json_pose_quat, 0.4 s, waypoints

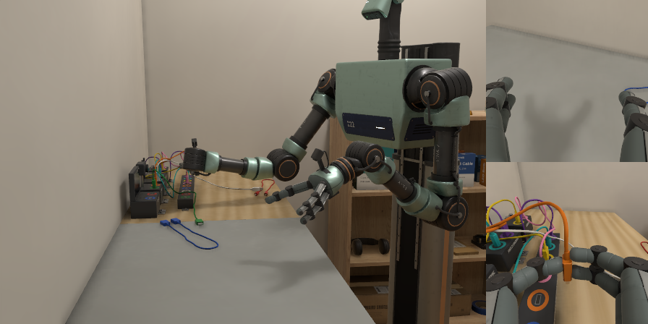R 478 -526 910, -36 -90 -25, -93 34 10, 4, tips 0 -11 129, 12 11 130, -12 10 131. L 532 236 940, 91 0 -41, 0 -100 0, 126, tips 0 75 145, 12 -74 147, -12 -74 147. Base. Camera 1064 1163 1228, -41 -90 -17, -91 42 -1
{"right": {"position": [0.478, -0.526, 0.910], "rotation": [0.525, 0.476, -0.629, 0.319], "gripper": 0.004, "thumb": [0.000, -0.011, 0.129], "index": [0.012, 0.011, 0.130], "middle": [-0.012, 0.010, 0.131]}, "left": {"position": [0.532, 0.236, 0.940], "rotation": [0.001, 0.841, 0.001, 0.542], "gripper": 0.126, "thumb": [0.000, 0.075, 0.145], "index": [0.012, -0.074, 0.147], "middle": [-0.012, -0.074, 0.147]}, "base": [0.000, 0.000, 0.000]}

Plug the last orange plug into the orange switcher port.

{"right": {"position": [0.507, -0.536, 0.887], "gripper": 0.000, "thumb": [0.000, 0.008, 0.115], "index": [0.012, -0.007, 0.117], "middle": [-0.012, -0.007, 0.121]}}
